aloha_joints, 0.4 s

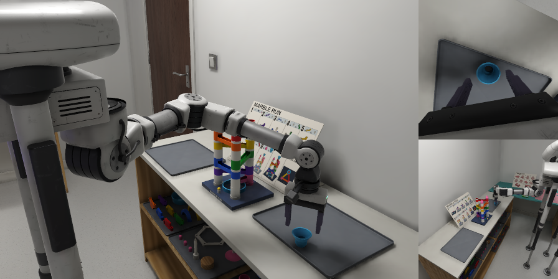R joints -30 92 104 95 90 76 88, 749 -147 75, 0 0 -100, -46 89 0, 76. Torso joints 662. Base. Camera 47 -677 662, 54 76 -35, 81 -58 -2
[-0.532, 1.599, 1.811, 1.665, 1.567, 1.330, 1.539, 0.69, 0.662, 0.000, 0.000, 0.000]

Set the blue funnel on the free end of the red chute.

[-0.521, 1.559, 1.852, 1.642, 1.605, 1.292, 1.540, 0.69, 0.662, 0.000, 0.000, 0.000]
